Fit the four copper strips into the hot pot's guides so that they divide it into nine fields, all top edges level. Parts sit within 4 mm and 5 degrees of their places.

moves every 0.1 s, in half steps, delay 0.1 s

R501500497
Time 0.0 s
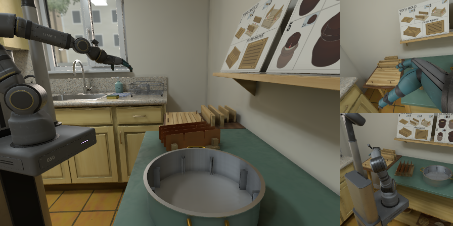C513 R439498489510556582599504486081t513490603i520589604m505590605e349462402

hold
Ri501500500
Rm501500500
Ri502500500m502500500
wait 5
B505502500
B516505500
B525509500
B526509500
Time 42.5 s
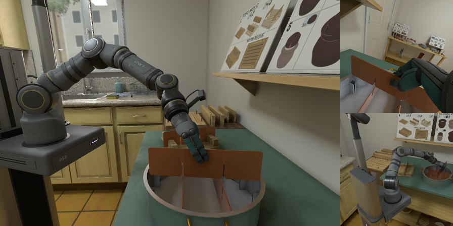C513 R520551345545587481484487402000t512533604i519542605m505541605e439486419

R497546499
R497548499
R498554501
R497562499
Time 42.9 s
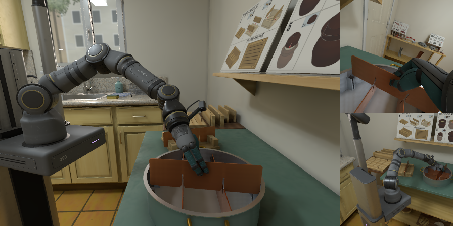C513 R520559345545587481483487402000t512533604i519542605m505541605e441490420

R499566498
R499566498
R499558498
R497548499
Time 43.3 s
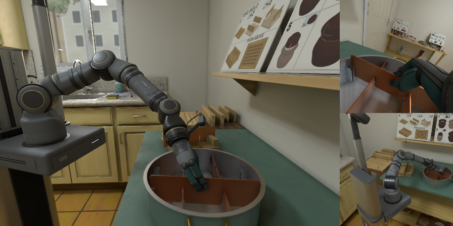C513 R520569345545587481483487402000t512533604i519541605m505541605e445497421

R497528499
hold
hold
hold
R499490498
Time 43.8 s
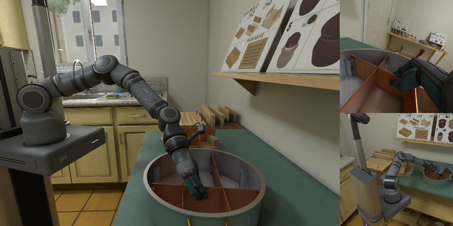C513 R520573345545587481483487402000t512533604i519541605m505541605e445499421

R499476498e494482494
R499456498e491470490
R499436498e482458491
R497424499e480454492
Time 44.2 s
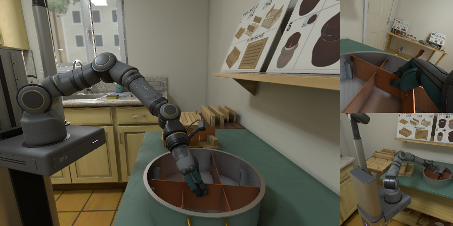C513 R520568345545587481483487402000t512533604i519541605m505541605e444495420

R497422499e479454492
R499440498500494500500e481462494
R501462497500490500500e487474494
Re494486496
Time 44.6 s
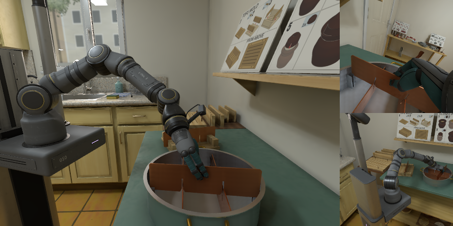C513 R520558345545587482486487402000t512533604i519542605m505541605e441489419

hold
hold
hold
R498498501499496498500
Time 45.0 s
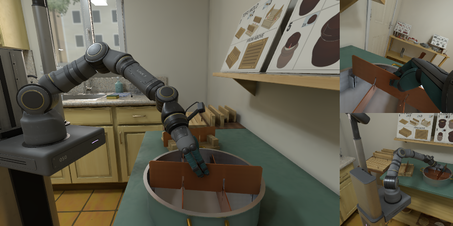C513 R520557345545587483487487402000t512533604i519542605m505541605e441488419

R498500501497494499500
R496500501497492499500
R496502501497492499500
hold
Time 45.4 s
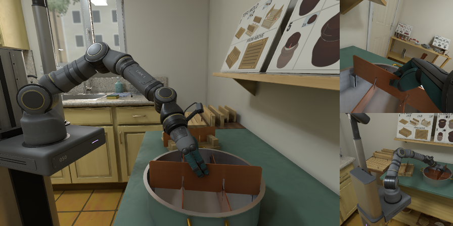C513 R520558345547587483491486401000t512533604i519542605m505541605e440488420

Rt504532482i496484492
R499498498500498500500
hold
hold
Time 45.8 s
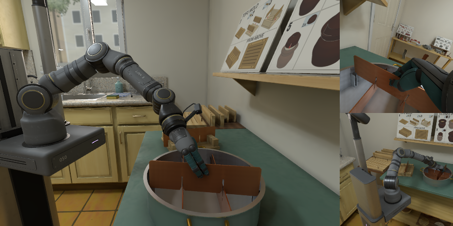C513 R520558345547587484492486401000t512533604i520542605m505541605e440488420

hold
R497490499501500496500
R497484499500500494500
R497482499
R498482501
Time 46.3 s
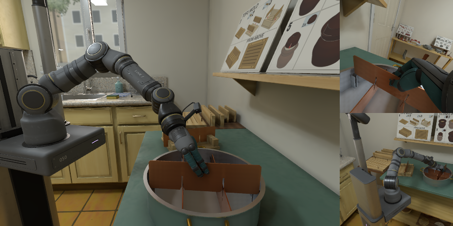C513 R520557345549586484492486401000t512533604i520541605m505541605e440487421

hold
hold
hold
hold
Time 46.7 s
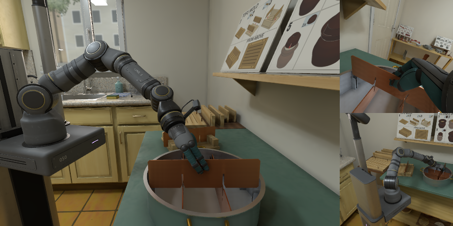C513 R520555345549585484492486401000t512533604i520541605m505541605e439487421

R499500498503500501500
R501506497505502503500
R501514497
R500524500503500503500
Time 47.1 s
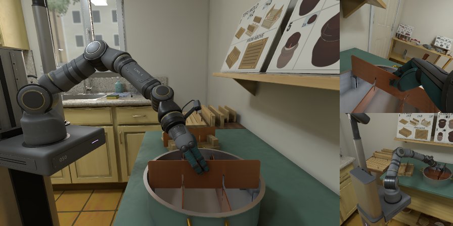C513 R520556345549586485492487401000t512533604i520541605m505541605e440487420

R497536499
R498546501
R500558500500500500500
R500564500
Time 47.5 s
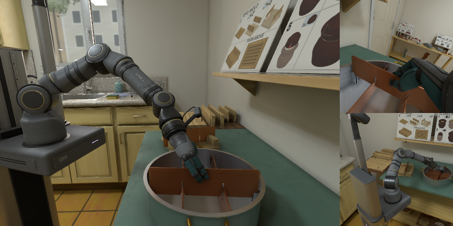C513 R520563345548587485492488401000t512533604i520541605m505541605e442491420

R499560498
R497552499
R497532499
hold
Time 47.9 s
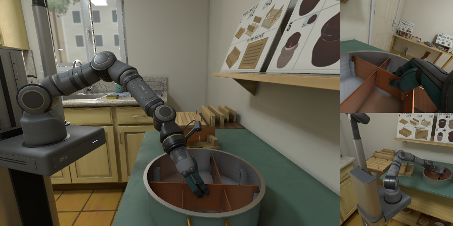C513 R520572345548587485492488401000t512533604i520541605m505541605e445497421

hold
hold
Rt502525488i496489495m499488492
Rt501509497i499496499m500496498
R499498498t500499500i501500500m500501500
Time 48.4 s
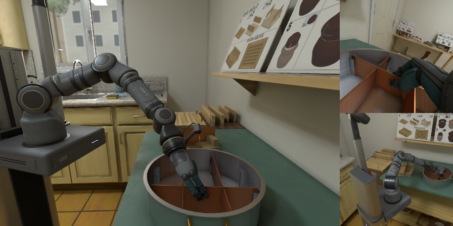C513 R520573345548587485492488401000t512533604i517542605m505541605e445497421

Rt500499500i503501500
Rt500498500i502504501m500502500
R500496500i500504501m500502500
R500478500t500496500i500508500m500507500
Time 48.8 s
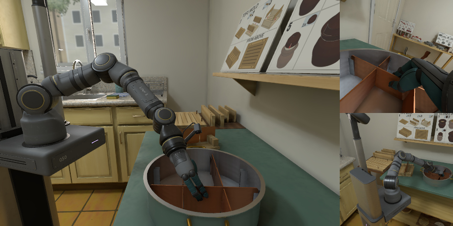C513 R520573345548587485492488401001t512529604i520542606m505543605e445497421

R501454502t500489500i501516499m500513500
R500420513500498500500t500488500i500516499m500514500
R499398530500494500500t500493500i500512499
R499406568500492500500i500505500e451430525
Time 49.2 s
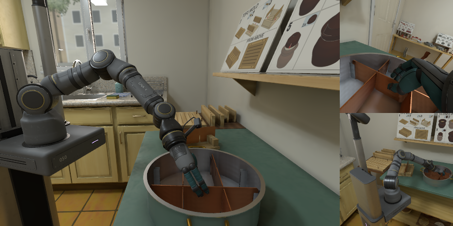C513 R520565346548587485492488401023t512520604i520557605m505555605e441490421

R501432605500490500500m500502500
R502462632501488502500
R502482645501488502500i500499500
R503494649501488502500
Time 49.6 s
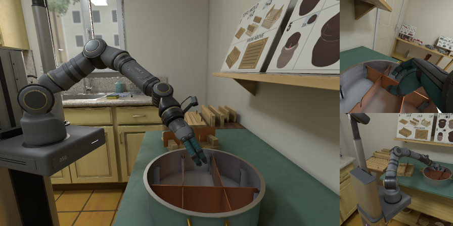C513 R520554362549587488498488401027t512519604i520559605m505558605e434483430

R502498653500488500500
R502500653500488500500
R502500653500488500500
R502502651501488502500
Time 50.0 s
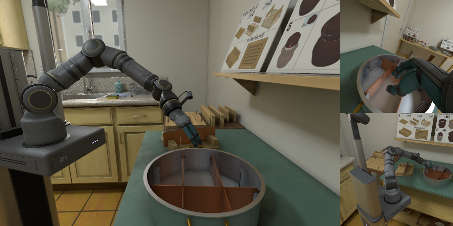C513 R521554387549587491505487401027t512519604i520559605m505559605e427483441

R502500651501488502500
R502500651501488502500
R502500651501488502500
R502502653500488500500
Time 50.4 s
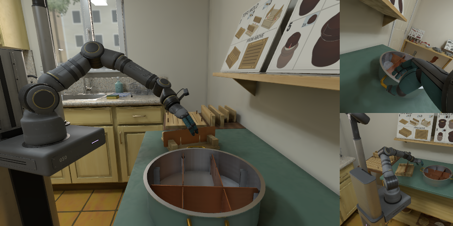C513 R521554411549587494511487401027t512519604i520559605m505559605e422484448

R504502651500488500500
R503510649500486500500
R502520639501488502500
R501532605501490502500
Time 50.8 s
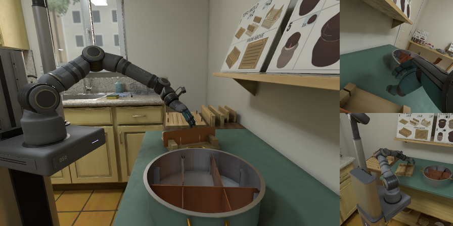C513 R522555435549587497518487402027t512519604i520559605m505559605e420489454

R501538567500492500500
R500530532
hold
hold
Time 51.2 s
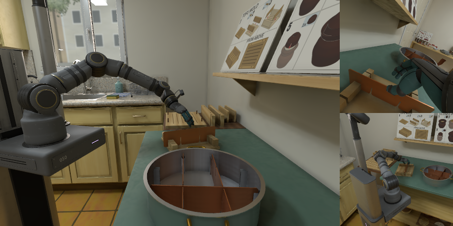C513 R522560447549587499522487403027t512519604i520559605m505559605e420493456

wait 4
R501498497
hold
hold
hold
R501516496t500505500i500496500m500495500
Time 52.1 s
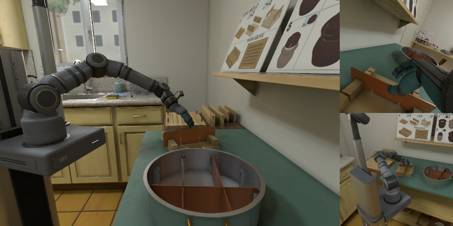C513 R522560447549587499522487403027t512519604i520559605m505559605e420493456

R503532497501500502500
R503544497i500496500m500495500
R503546497t500504500i500496500m500495500
R499542498t500504500i500496500m500495500
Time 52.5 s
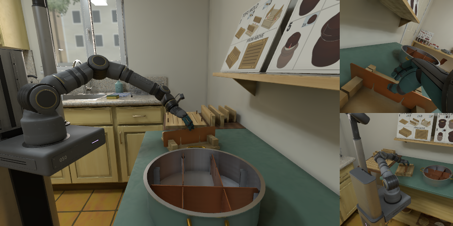C513 R522566447548588499522487403017t512524604i520554605m505553605e422497457

R499536498t500504500i500496500m500495500
Rt500504500i500495500m500495500
R499512498t500504500i500495500m500495500
Rt500504500i500495500m500495500
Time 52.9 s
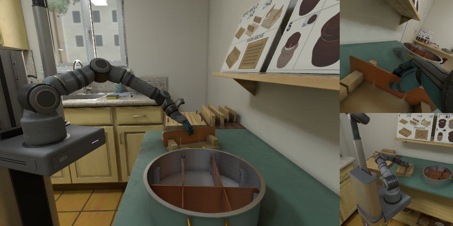C513 R522571447548588499522487403007t513529604i520549605m505547606e423499458

Rt500505500i500495500m500495500
Rt500505500i500495500
Rt500505500i500495500m500499500
Rt501512495i498495497m500494496
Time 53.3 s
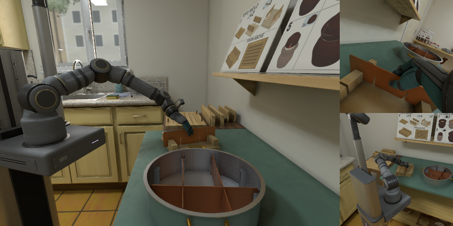C513 R522571447548588500522487403000t513532605i520544606m505544606e423499458

Rt503524488i497489494m499487492
Rt505533480i495485491m498483488
Rt505531481i496485492
R499494498t505531481i495485492m498482489
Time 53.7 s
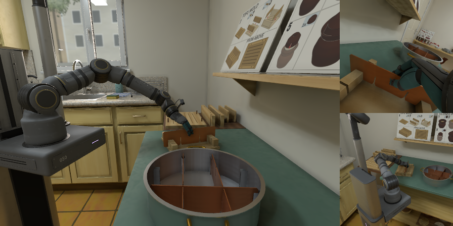C513 R522571447548588500522487403000t513535604i521543605m505543605e423499458

R499476498m498483489e500484494
R499454498t505530482i495484492e496470489
R499418498
R500388494
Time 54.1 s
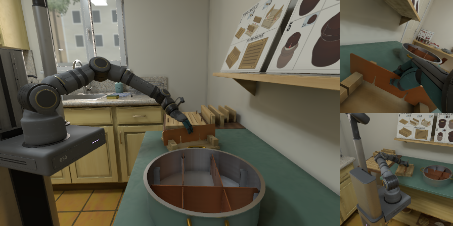C513 R522566447548588500522487403000t513535604i520543605m505543605e422496456

R499376473500504500500
R499380448500508500500
R498410412500514500500
R498440385500516500500
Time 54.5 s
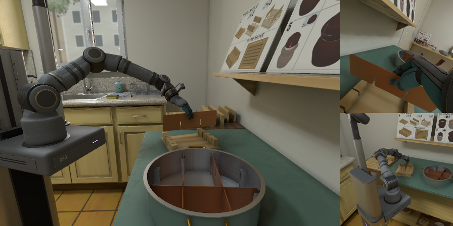C513 R522547440548588498519487403000t513535604i520543605m505543605e419486452

R498470366500518500500
R497488358500518500500
R496496356500518500500
R496500354500520500500
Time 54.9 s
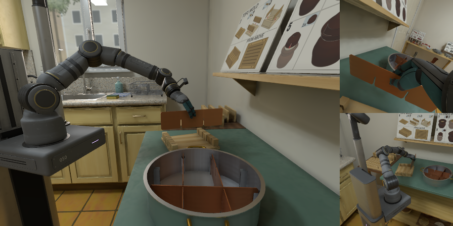C513 R522544419548588493510487401000t513535604i520543605m505543605e421481446

R496498354500520500500
R496500354500520500500
R496498354500518500500
R496500354500518500500
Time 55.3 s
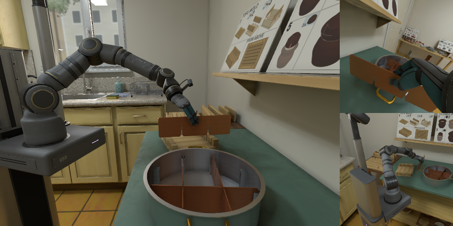C513 R522545396547588488499487401000t513535604i520543605m505543605e425480440

R495502356500518500500
R495504365500518500500
R496508392500514500500
R497512421499510498500
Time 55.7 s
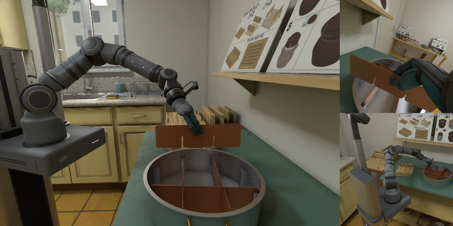C513 R521546374545588484489488401000t513535604i520543605m505543605e431482433

R498510454
hold
hold
hold
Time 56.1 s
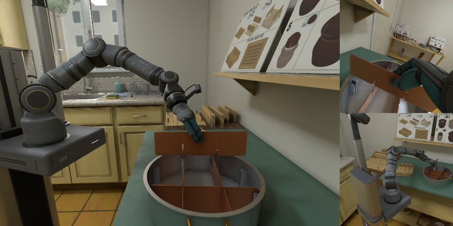C513 R521547369545587483487487402000t513535604i520543605m505543605e433483431

hold
hold
R500510500498502501500
R500524500496502501500
R500538500494502502500
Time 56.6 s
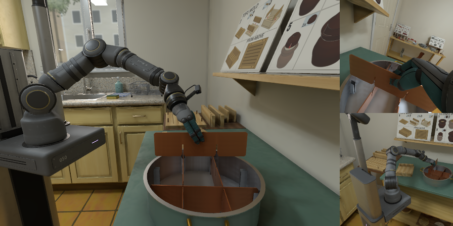C513 R521549369545587482487486402000t513535604i520543605m505543605e434484432

R500544500
R498534501
R498520501
hold
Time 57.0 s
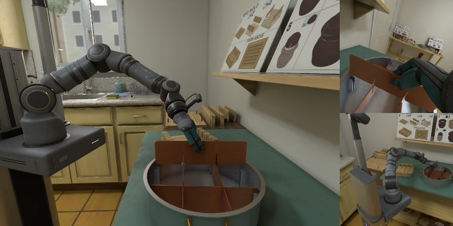C513 R521554369544587480486484402000t513535604i520543605m505543605e435488433

hold
R499498498
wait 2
R499500498
R499506498
R499516498
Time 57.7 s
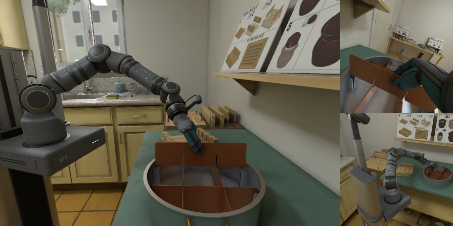C513 R521555369544587480486484402000t513535604i520543605m505543605e436488434

R499528498
R497540499
R497550499
R497558499m498482488
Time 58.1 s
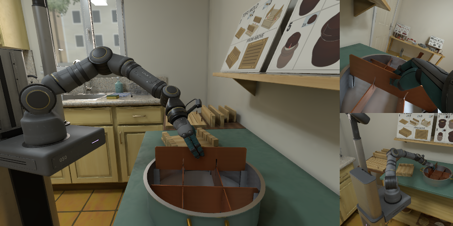C513 R521560369544587480486484402000t513535604i520543605m505543605e437492434

R499564498
R499560498
R497550499
R497532499
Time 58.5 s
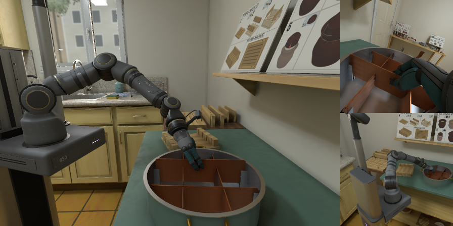C513 R521570369544587480486484402000t513535604i520543605m505543605e440498435

R497516499
hold
hold
hold
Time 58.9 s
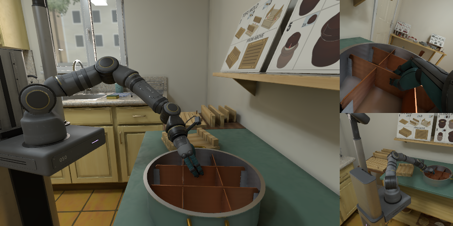C513 R521573369545587480486484402000t513534604i520543605m504543605e440499436

Rt502516493i497492496m499490495
R499498498t499500500i500499500m500499500
Rt500499500i500501500m500501500
Rt500499500i501502500m500502500
Rt500499499i500502499m500502499
R500496500t500498500i500503500m500503500
R499476498t500491500i500509500m501509500
